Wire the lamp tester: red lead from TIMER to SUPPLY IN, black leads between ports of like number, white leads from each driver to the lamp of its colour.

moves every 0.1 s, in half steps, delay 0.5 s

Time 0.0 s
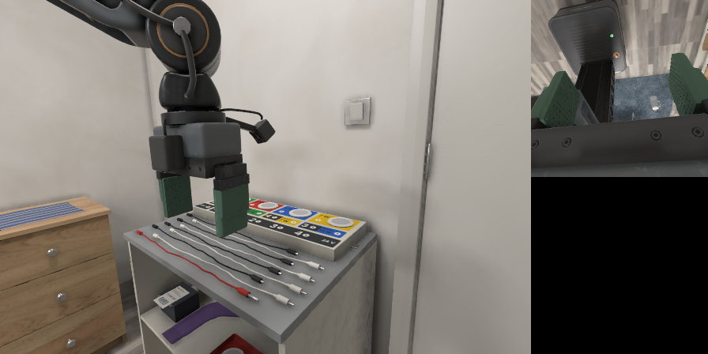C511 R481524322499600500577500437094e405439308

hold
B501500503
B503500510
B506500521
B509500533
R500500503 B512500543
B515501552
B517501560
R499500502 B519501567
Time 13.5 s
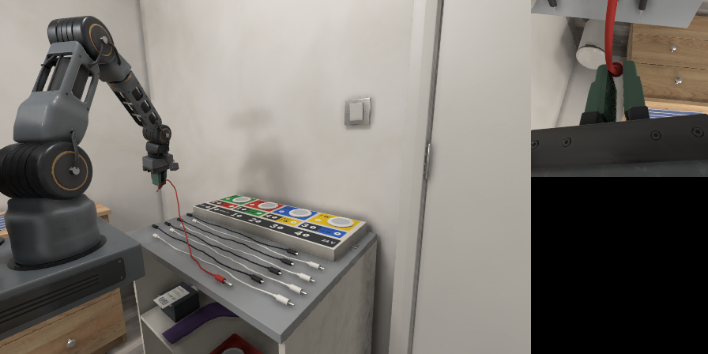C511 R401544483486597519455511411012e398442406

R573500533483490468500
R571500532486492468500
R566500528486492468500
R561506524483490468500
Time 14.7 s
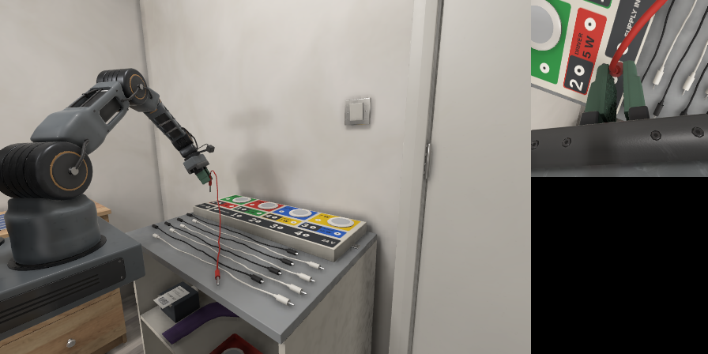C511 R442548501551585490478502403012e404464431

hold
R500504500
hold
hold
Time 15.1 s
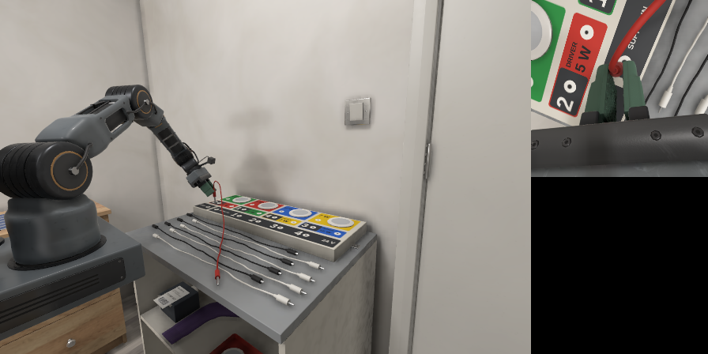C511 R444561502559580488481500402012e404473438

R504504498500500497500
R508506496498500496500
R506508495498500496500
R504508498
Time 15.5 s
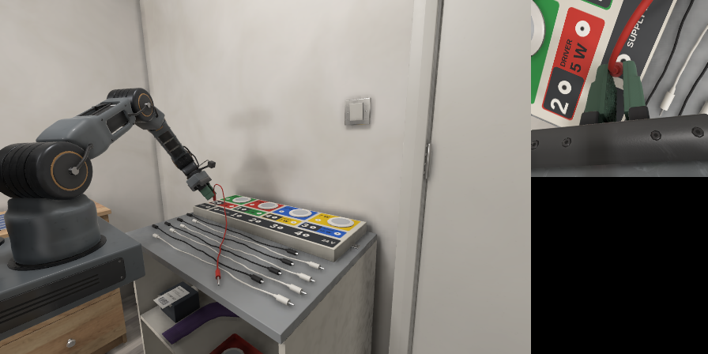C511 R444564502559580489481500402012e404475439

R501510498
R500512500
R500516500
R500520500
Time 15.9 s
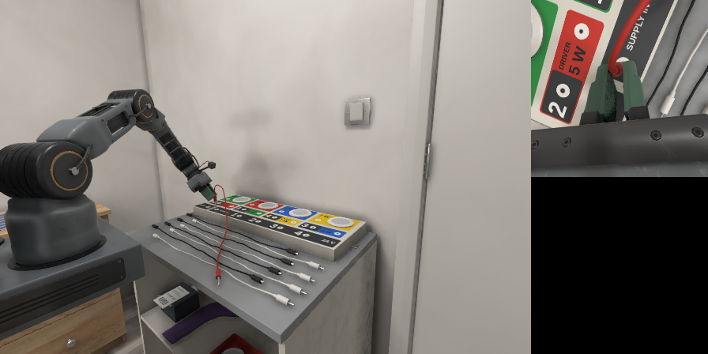C511 R445565501560579488481499402012e404476439

R500522500
R500524500
R500528500
R500530500
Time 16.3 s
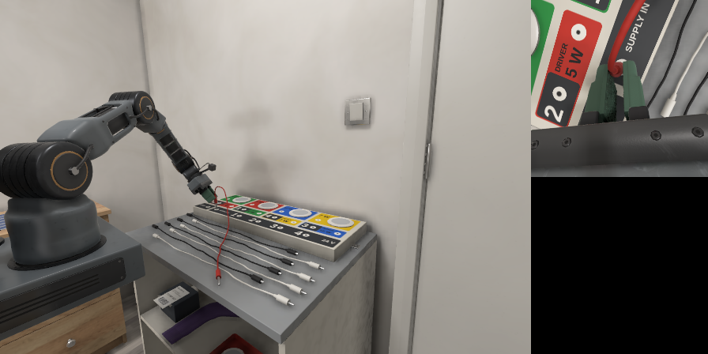C511 R445567501560579488481499402012e405477440

R498532499
R498534499
R498530499
R498530499
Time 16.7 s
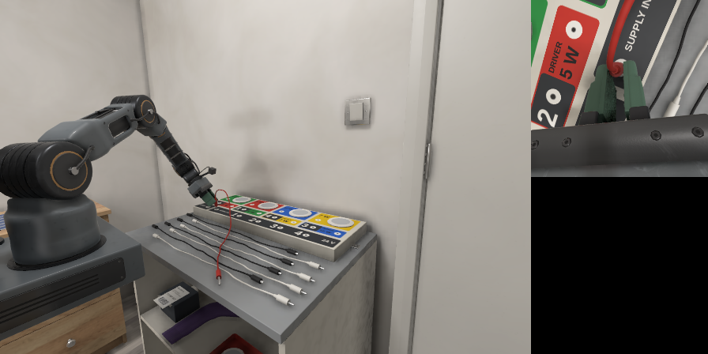C511 R446571501561578488481500402012e405480441

hold
hold
R498514499
R498500499
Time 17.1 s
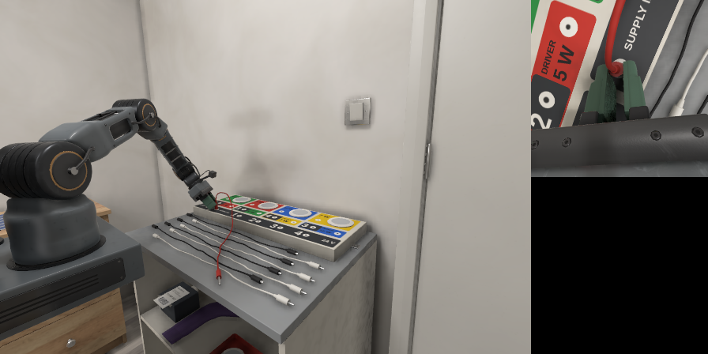C511 R446574501561578488481500402012e405482442

R498496499
hold
hold
R497496500500500500510
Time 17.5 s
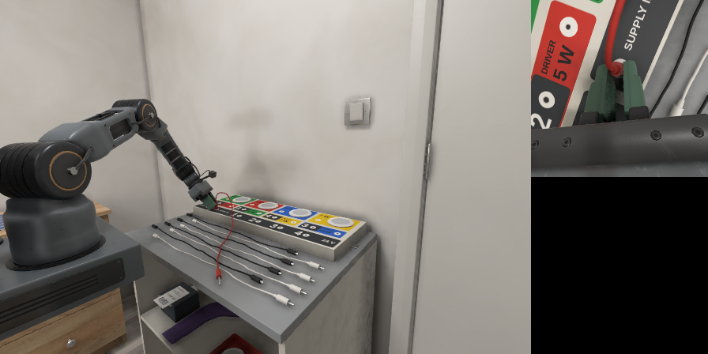C511 R446574501561578488481500402012e405483442

hold
R498496499
hold
hold
hold
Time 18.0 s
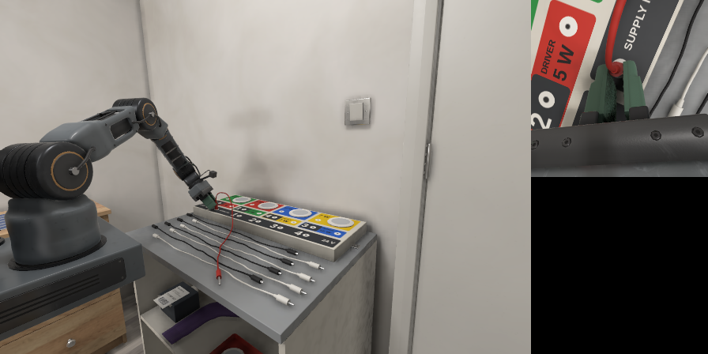C511 R446574501561579488481500402012e405481442

R494490501
R485472504
R476446505499500502500
R471422506
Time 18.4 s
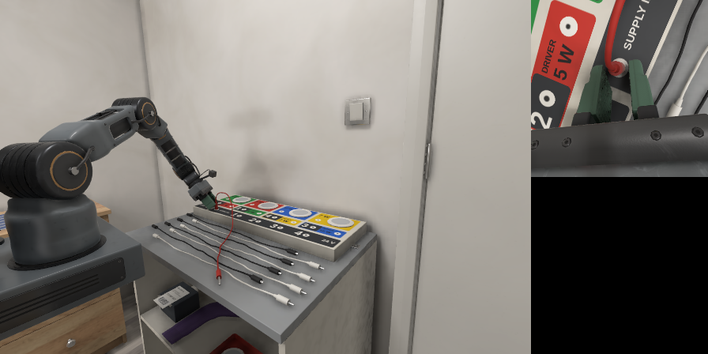C511 R446573501561579488481500402022e405481442

R477410501495496504500
R489412495493492507500
R499424487486488512500
R504438481484484515500
R504458474480480518500
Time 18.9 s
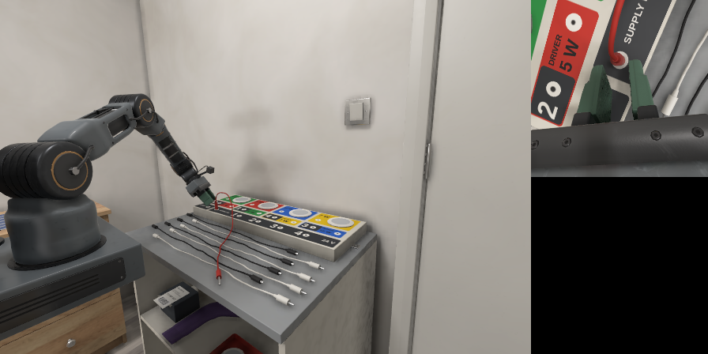C511 R443568502560579488481499402022e403478440

R507482466478478521500
R512498457476478522500
R515502449478478521500
R515500442478478521500
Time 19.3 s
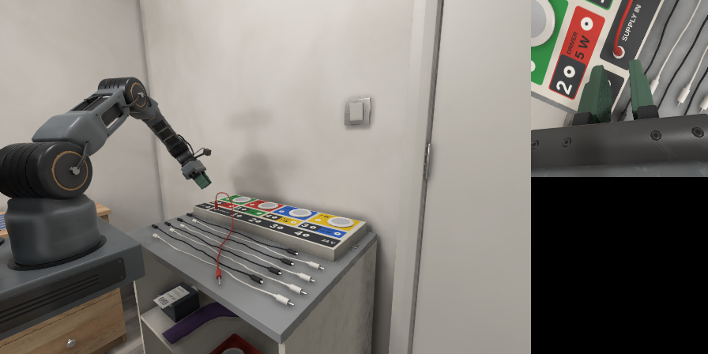C511 R440550501557581487487493401022e402467434

R515500435478478521500
R519500430478478521504
R518500427476476522500
R518500427476476522500
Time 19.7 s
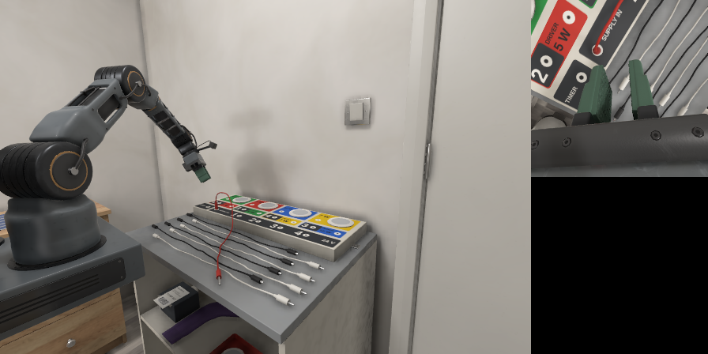C511 R441545494547586482504477403022e404461429

R518500427478478521500
R518500427478478521500
R518500427476478522500
R521500426476478522500
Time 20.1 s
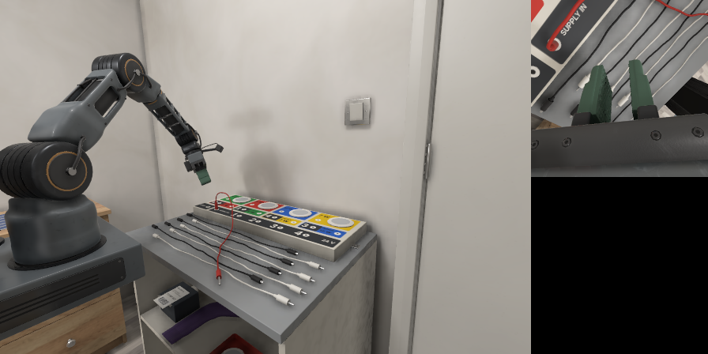C511 R445545480537589474524464410022e408456423

R521500426478478521500
R519498425478478521500
R519498425476476520500
R519498425476476520500
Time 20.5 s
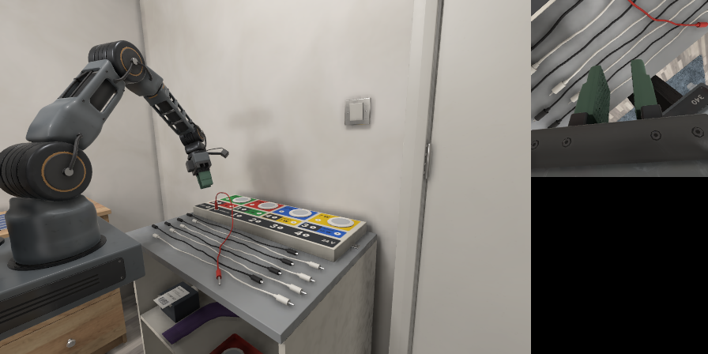C511 R448545465528590465545456422026e411451417

R521498426478478521500
R520498428478478521500
R521498426476478522500
R519498425475476521500
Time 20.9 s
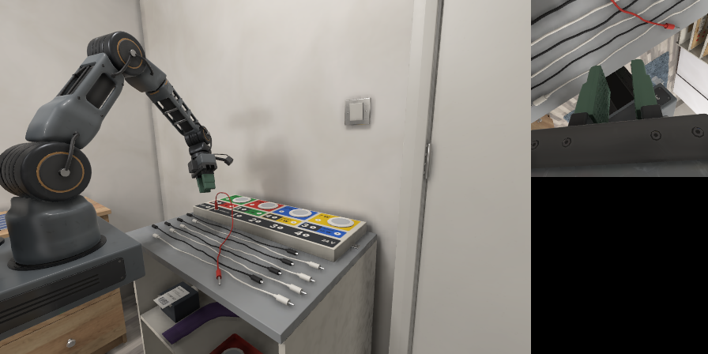C511 R453544449520587454564453439026e414449412

R521498426478476521500
R521498426478478521500
R521498426478478521500
R522498429476478520500
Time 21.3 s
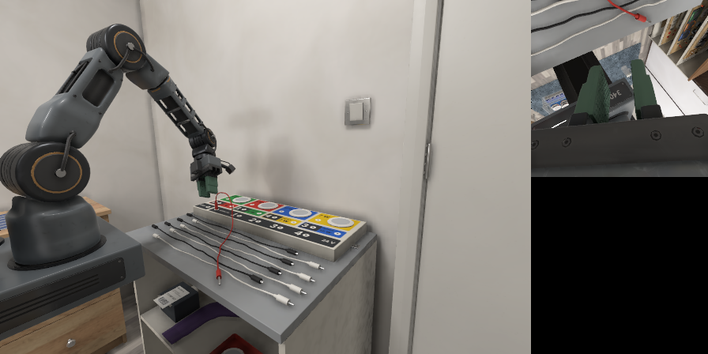C511 R457544434516581444580456459026e416447408

R519496432476476520500
R518498437478476521500
R517500443478478521500
R515514452478478521500
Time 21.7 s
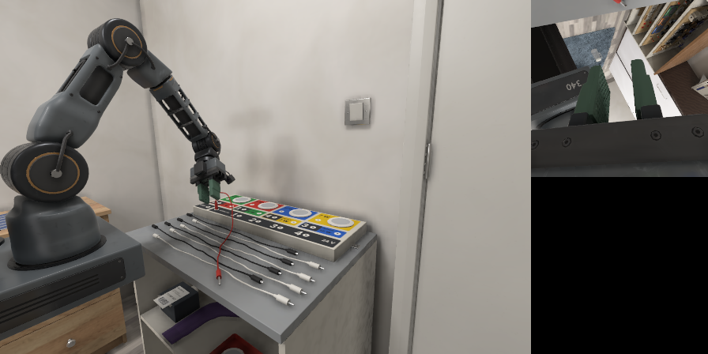C511 R461544418514573433592465480026e419446404

R512536459479478519500
R511566468480482518500
R509590474485486514500
R507604483490490510500
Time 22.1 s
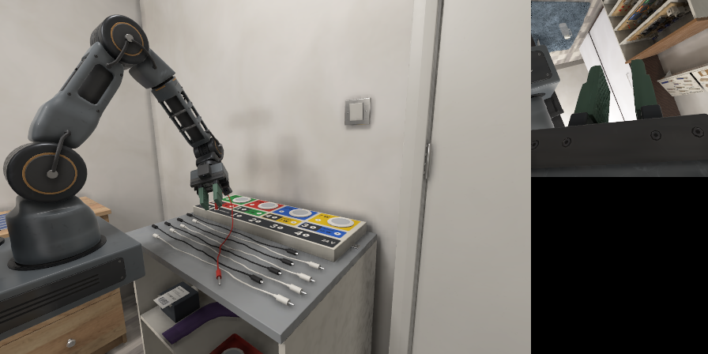C511 R465543403515563424598478501026e422446401

R503606490495494504500
R501588496497496500500
R500562500500498500500
R499534502
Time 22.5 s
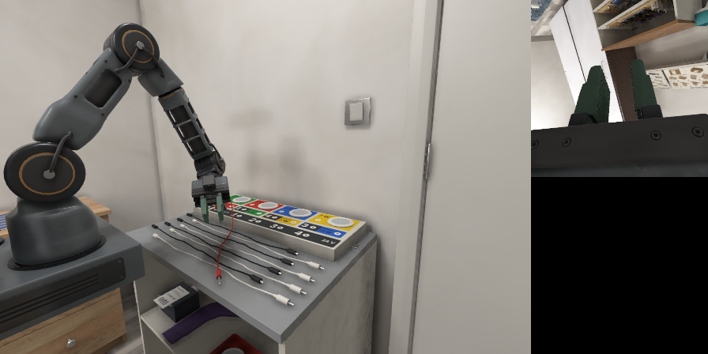C511 R468550394518553418598494518026e428451405

R500514500
hold
hold
hold
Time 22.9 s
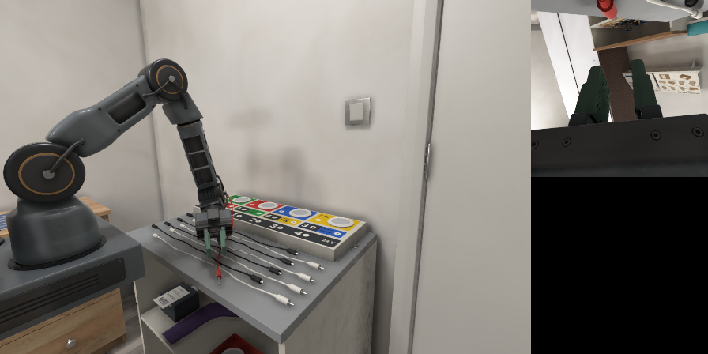C511 R469571392520549416597500523026e439466415

R500504500500500500491
R500510503499502502500
R500518503
R500524500
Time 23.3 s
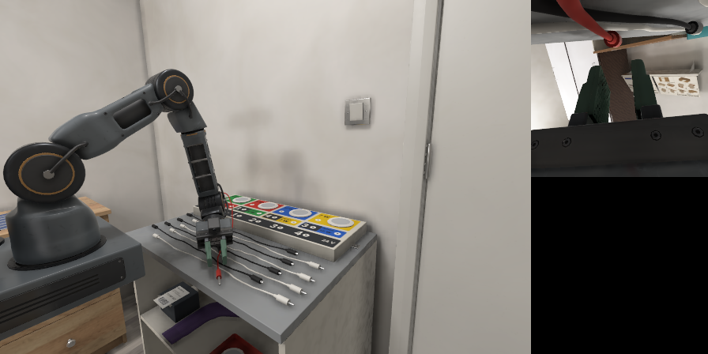C511 R469576392521550416597499524026e441470417

R500520500
R500514500
R500508500
R497504498
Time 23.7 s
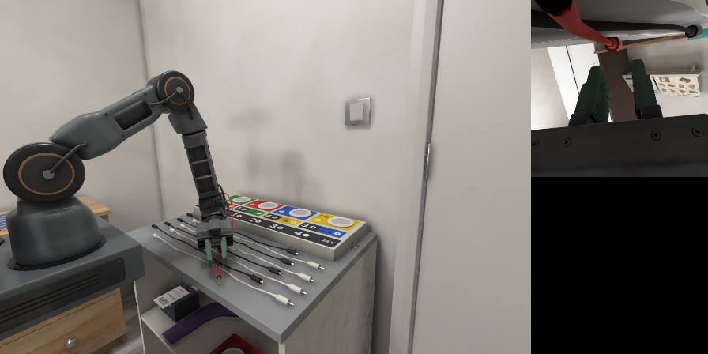C511 R469577392520550416597500523026e441471417

R496504499
R497506500
R500506500
hold
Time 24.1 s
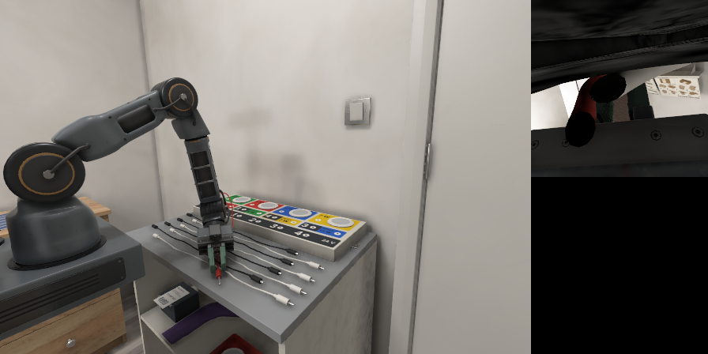C511 R469581392520550415597500523017e443474418

hold
R500500500500500500483
hold
hold
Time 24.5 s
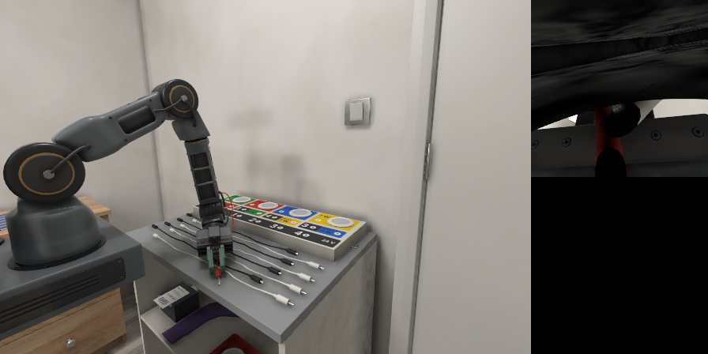C511 R469582392520550416597500523017e443475419

hold
hold
hold
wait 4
R500486500
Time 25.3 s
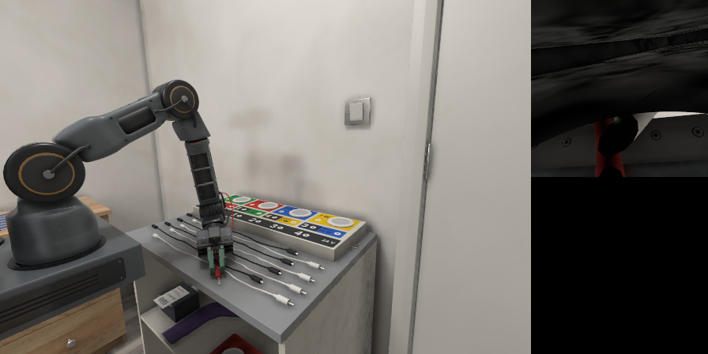C511 R469582392520550415597500523013e443476419

R500468500
R500446500
R500432503503500500500
R499438509506500502500
R495454516509500504500
R492468529516500505500
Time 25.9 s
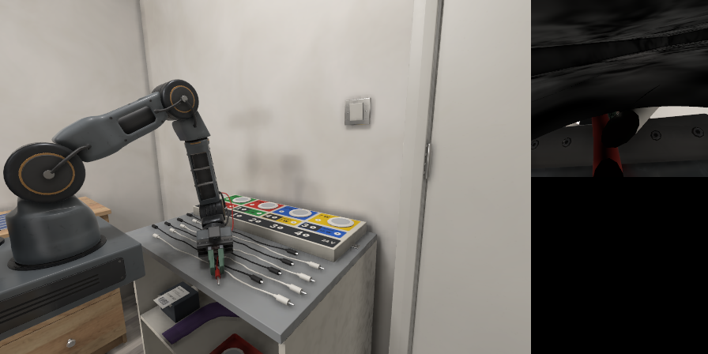C511 R469581392520550415597500523012e443475419

R488472541523498506500
R486468554527498507500
R485464565529500508500
R481458578530500509500
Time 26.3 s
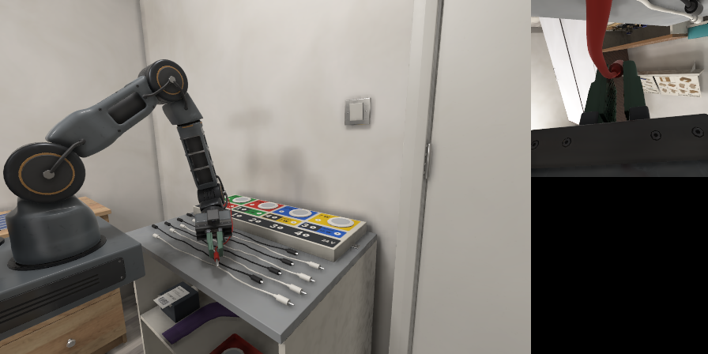C511 R468569393520552417597500523012e438464414

R478452585530498509500
R476444588529498508500
R476440591529500508500
R476438591530500509500
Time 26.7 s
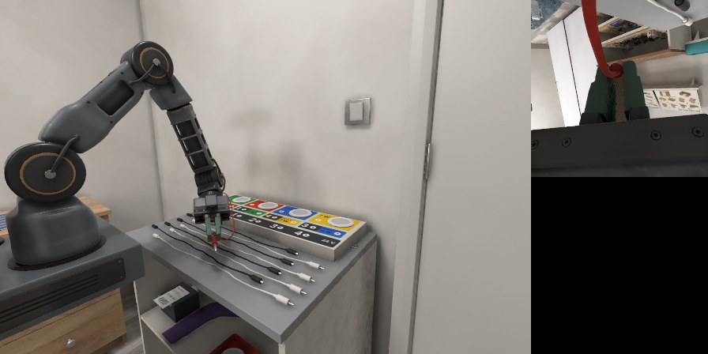C511 R466563401518564426597501524012e430455410

R476436591530498509500
R475436593530498509500
R475436593530498509500
R475436593530500509500
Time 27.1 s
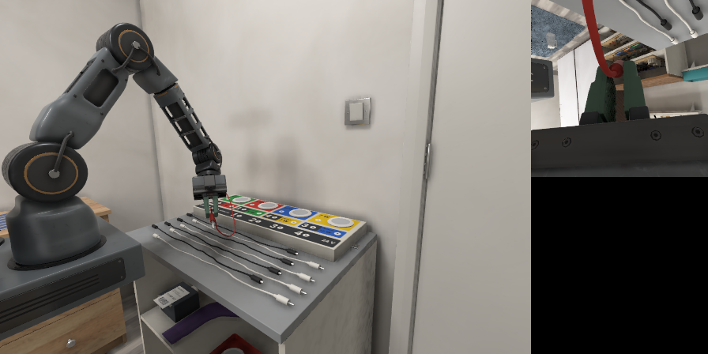C511 R462552418514580441597501525012e421447405

R475434593530500509500
R476434594529498508500
R476434594530498509500
R476436591530498509500
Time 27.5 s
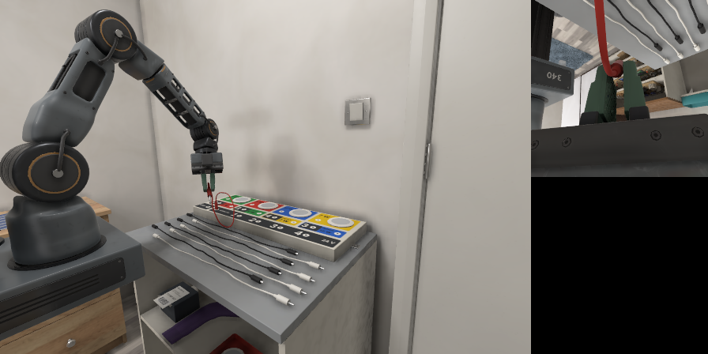C511 R456539437509591460596502527012e414443401

R475438593530500509500
R475446593530500509500
R475454593530498509500
R476466591530498509500
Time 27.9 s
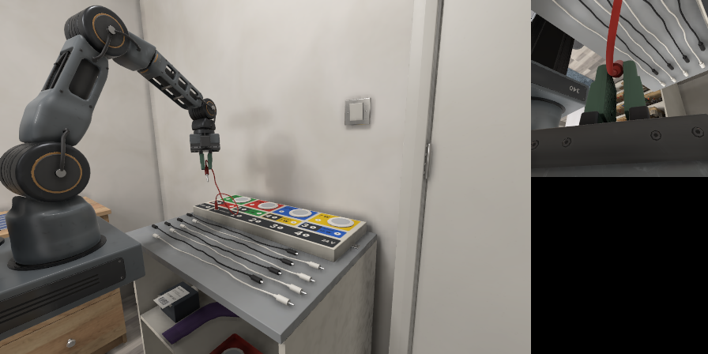C511 R451525457503598481596502528012e411442400

R478480588530498509500
R480500579530500509500
R482518569530500509500
R485538558530500507500
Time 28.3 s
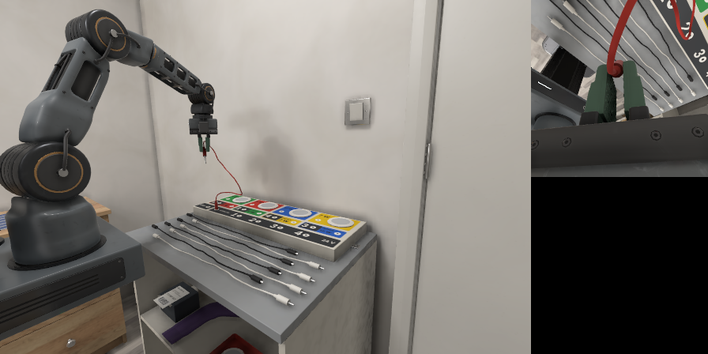C511 R446512477497600502596503529012e410443402

R490554547530500507500
R493572534527500507500
R496582522524500508500
R499590512516500505500
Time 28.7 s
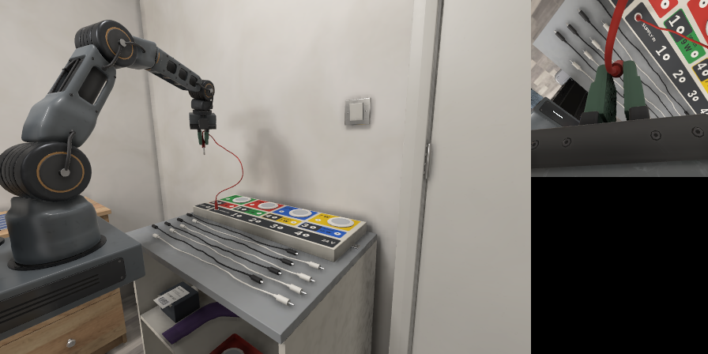C511 R441508495490597523595503531012e411445408

R502592504510500503500
R501594498
R501592498
R501588498
